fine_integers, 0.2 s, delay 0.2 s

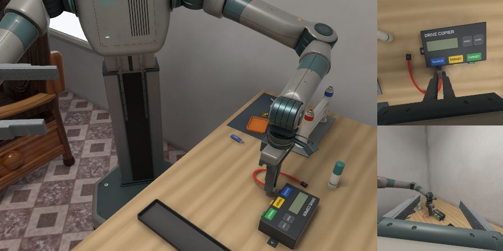R 691 -151 462, 4 100 -7, 99 -5 -15, 128. L 585 359 35, 0 0 -100, 66 -75 0, 13. Camera 1172 -12 728, -79 17 -59, 20 98 0
69088,-15085,46168,-13561,-11278,-10959,12800,58547,35855,3479,-29375,-11045,-28,1272

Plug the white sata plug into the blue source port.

69088,-15094,46168,-13555,-11284,-10968,12800,58552,35853,3478,-29376,-11041,-25,41
